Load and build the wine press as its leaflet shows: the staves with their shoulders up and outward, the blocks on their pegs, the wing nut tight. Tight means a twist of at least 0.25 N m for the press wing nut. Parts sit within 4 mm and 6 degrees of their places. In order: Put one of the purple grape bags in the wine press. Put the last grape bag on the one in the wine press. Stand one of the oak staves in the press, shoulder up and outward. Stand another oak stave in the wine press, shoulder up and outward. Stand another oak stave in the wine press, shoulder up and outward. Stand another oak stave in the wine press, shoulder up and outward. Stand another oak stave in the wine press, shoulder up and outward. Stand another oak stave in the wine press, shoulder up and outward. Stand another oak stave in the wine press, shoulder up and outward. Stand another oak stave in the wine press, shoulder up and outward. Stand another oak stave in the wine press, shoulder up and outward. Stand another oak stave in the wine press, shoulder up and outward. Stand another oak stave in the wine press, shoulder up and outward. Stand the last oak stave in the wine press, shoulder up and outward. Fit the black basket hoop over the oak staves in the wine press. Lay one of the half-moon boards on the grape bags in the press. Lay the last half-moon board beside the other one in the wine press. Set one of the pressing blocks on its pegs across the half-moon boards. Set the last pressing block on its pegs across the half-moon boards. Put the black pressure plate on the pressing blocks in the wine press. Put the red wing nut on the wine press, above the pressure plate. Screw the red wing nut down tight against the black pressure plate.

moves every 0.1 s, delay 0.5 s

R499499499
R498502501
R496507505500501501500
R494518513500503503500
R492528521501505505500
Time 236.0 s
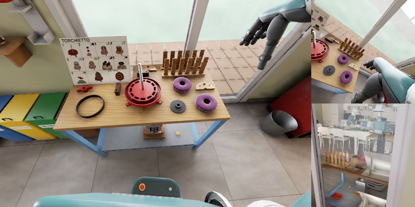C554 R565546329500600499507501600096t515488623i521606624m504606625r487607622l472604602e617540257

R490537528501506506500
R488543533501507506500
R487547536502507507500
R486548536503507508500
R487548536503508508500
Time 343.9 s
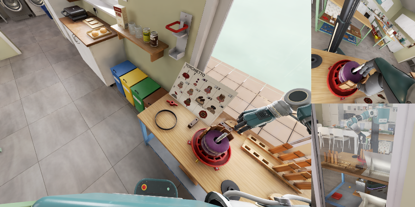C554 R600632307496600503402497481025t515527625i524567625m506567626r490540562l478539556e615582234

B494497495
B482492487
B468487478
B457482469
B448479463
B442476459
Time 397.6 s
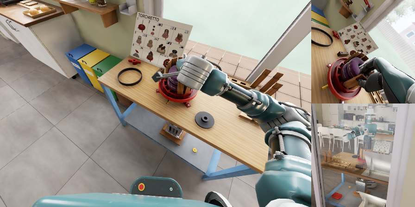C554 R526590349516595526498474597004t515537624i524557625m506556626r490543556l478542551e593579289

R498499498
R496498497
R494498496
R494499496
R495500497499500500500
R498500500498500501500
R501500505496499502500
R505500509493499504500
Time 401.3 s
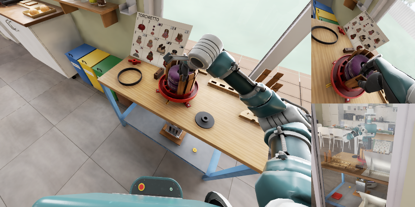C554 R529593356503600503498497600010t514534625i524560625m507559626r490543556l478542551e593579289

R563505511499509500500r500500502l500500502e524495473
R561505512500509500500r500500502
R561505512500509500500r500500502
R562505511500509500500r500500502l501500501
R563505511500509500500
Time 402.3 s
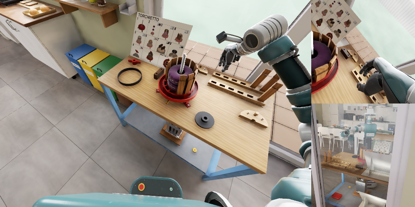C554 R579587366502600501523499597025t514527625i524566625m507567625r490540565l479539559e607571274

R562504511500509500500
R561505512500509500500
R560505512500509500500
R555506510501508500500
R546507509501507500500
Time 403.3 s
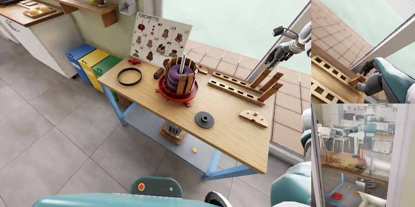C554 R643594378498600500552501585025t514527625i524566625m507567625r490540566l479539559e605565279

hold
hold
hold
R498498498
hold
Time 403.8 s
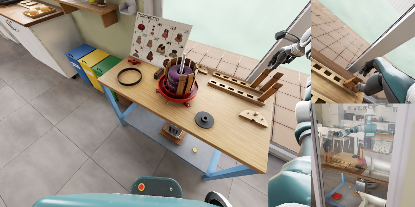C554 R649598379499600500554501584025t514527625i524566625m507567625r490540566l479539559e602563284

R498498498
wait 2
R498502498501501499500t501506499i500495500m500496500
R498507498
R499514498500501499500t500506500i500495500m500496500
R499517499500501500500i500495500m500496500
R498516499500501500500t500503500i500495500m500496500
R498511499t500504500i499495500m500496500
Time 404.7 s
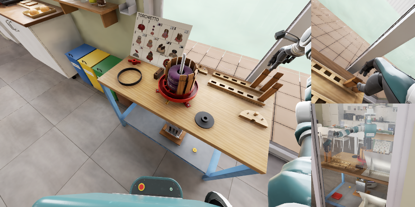C554 R649598379499600500554501584025t514527625i524566625m507567625r490540566l479539559e602563283

Rt500505500i499494500m500495500
R498501498t500501500i500498500m500495500
Rt500499499i500500499m500495500
Rt501506498i499497498m499500499
Rt501511497i499495499m499499499r500500498l500500498
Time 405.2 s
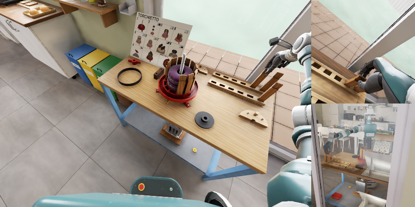C554 R649605379500600500556500583011t515534624i524558625m507561625r490540566l479539559e602567282

Rt501513497i499494499r500500497
Rt501510497i499493498m500496498r500500497l501500497
R499498498r500500497
R499497498r500500497l501501498
R499495498r500500497l500500498
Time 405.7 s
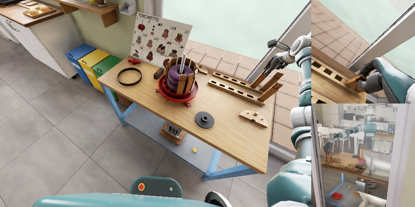C554 R649606379500600500556500583006t515534624i524556625m507556625r490540566l479539559e602567282

R498493499
R498489499r500501497l500500498
R497485498
R493476495
R487469491501500499500r500501498l500501498
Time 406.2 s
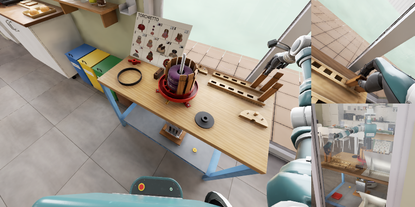C554 R649606379500600500556500583005t515536624i524555626m506557625r490540562l479540556e602567282

R475472483e516501475
R463482476501500498500e520506468
R454488471501500498500r499501499l500501499e520505464
R448488468501500498500e517503466
R444487466501500499500
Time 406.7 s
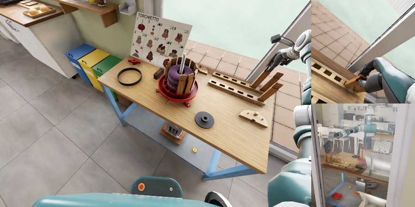C554 R648600378500600500556500583005t515536624i524555626m506557625r490541558l479540553e603565282

R443486466501500499500
R444486466501500499500
R444487466501500499500
R444487466500500498500
R444487467500500498500
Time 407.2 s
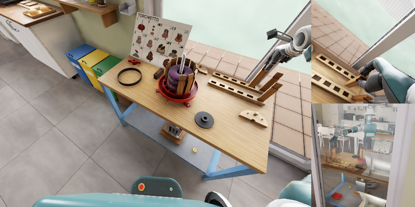C554 R629590367504600503556495583005t515536624i524555626m506557625r490542556l478542551e613567265

R444486467501500499500
R444487466501500499500e496499511
R443487466501500498500e493498519
R443487467e492491525
R446488471500500499500e493479526
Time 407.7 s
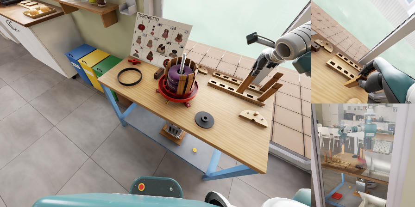C554 R601583350508600506556491582005t515536624i524555626m506557625r489542556l478542551e617565256

R453491476500500499500e493464523
R458493480500500499500
R457495481500500499500i498493497r500501500
R452496481501500499500e479437526
R447496482501500498500e468434532
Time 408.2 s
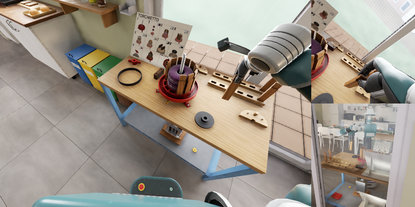C554 R573576333511599508556487582005t515536624i524555626m506557625r489542556l478542551e614564263

R441497485501500498500e453441540
R436499491501500498500e439445542
R435500499501500498500e430444534
R438501509501500498500e427445521
R449505525501500498500e434453509
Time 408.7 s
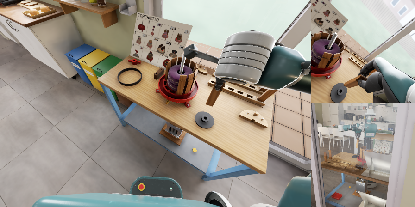C554 R549574323514598510555484582005t514536624i524555625m506557625r490543556l478542551e608541277

R463510540501500498500e444463501
R482515552502500498500e465484503
R497517557e483505509
R505519553502499499500e497520515
R507519544502499499500e502525516
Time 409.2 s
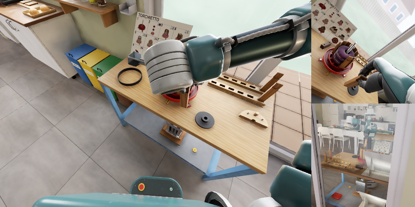C554 R519573321519597512555479581005t514536624i524555625m506557625r490543556l478542551e576511295

R506518528501499499500
R505514514
R503507504
hold
R499500499
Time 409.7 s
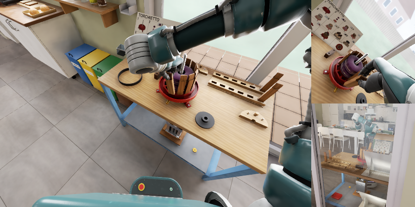C554 R511581346523596514555475580005t514536624i524555625m506557625r490543556l478542551e559505299

hold
hold
hold
R500500499
hold
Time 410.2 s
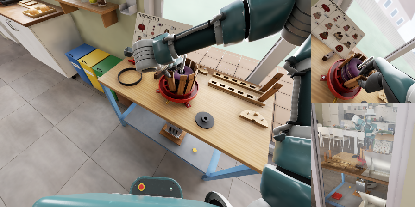C554 R513587354524596515554474580005t514536624i524555625m506557625r490543556l478542551e560510302

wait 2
R499501500500503500500
R500503501500508501500
R500504502500509501500
R500503501500506501500t503509498m500497499
R500502499
R500502499
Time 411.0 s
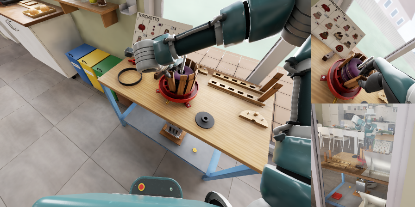C554 R514587354523596515554474580005t514536624i524555625m506557625r490543556l478542551e560511303

R499502499
R499502499
R499502499
R499502499
hold
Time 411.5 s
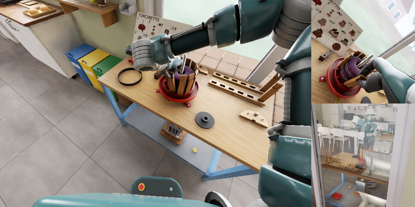C554 R514589355523596512562476574005t515536625i524555625m507557625r490543556l478542551e558513304

R499499499
hold
hold
hold
hold
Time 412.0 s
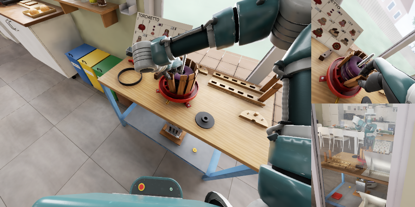C554 R514591355523596513562475574005t515536625i524555625m507557625r490543556l478542551e558513305

hold
R497499499
R496498498
R494499498
R493499498
R494500499499500500500
R498500500499500501500
R504500503498500504500
R509500505497499507500
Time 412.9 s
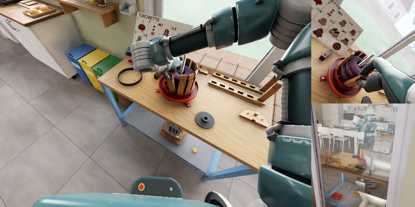C554 R513590355523596512562475575005t515536625i524555625m507557625r490543556l478542551e558513305

R512501506495499509500
R513502505495499509500
R513502506495500509500
R512503505496500508500
R510503504497500506500
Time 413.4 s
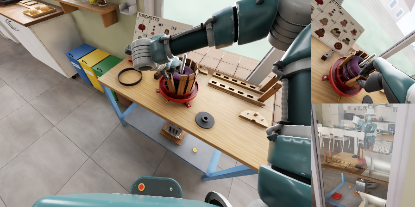C554 R513590356520598510563479575005t515536625i524555625m507557625r490543556l478542551e558514305

R507503502498499504500
R503501501
hold
R498499499500500500500
hold
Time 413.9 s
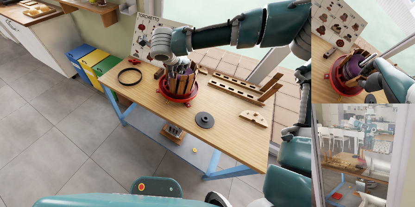C554 R519592359504600502564496577005t515536625i524555625m507557625r490543556l478542551e570517302

R499500499
R500504499
R500507499499500501500
R499506499
R499502500
hold
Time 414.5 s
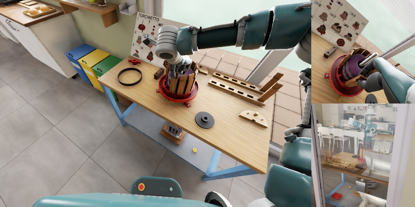C554 R520593359501600500564499577005t515536625i524555625m507557625r490543556l478542551e574519301

R499500499
hold
hold
Rt501507498i499495499
R499500499t500503499i500498499m500499499
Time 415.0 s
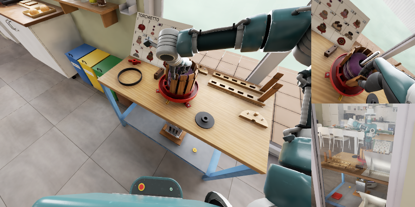C554 R521595359500600499564500577005t515536625i524555625m507557625r490543556l478542551e574520301

Rt500499500i500501500m500501500
R499498499t500499500m500502500
R499492499t500498500i500502500m500502500e499494498
R499485498t500498500i500502500m500503500
R499474495t500495500i500507500m500505500r500499501l500499501
R501467488t501493500i500509500m500507500r500500503
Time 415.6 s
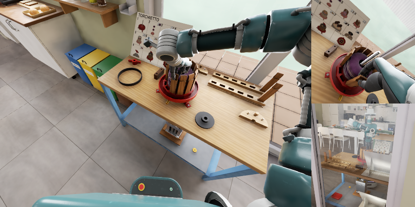C554 R521595359500600499564500577005t515535625i524555626m507557625r490543556l478542551e574520301

R509473473i500508500r500499504l501498505
R520488460500499500500r500497504l501499504e529490476
R538498469r500498505l501498504e539499471
R552502486500499500500r500499505l501499503e545508467
R559505499499499500500e545516466
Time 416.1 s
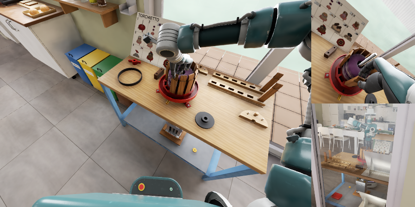C554 R521590358501600499564500577013t514532625i524559626m507561625r490543556l478542551e575517300

R559506502499498500500l500500502e542518465
R559506503t500501500r500500501e538519464
R559505502r500500501l500500501e534520464
R559505503501499499500e530522464
R558505503e527526466
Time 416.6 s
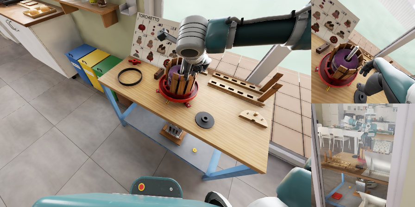C554 R535583346500600500563500578025t515526625i524567626m507567625r490540563l479539557e590514287

R559506503500499500500e523530469
R560506503500499500500
R560506503500499500500
R559505503
R558505503501499500500
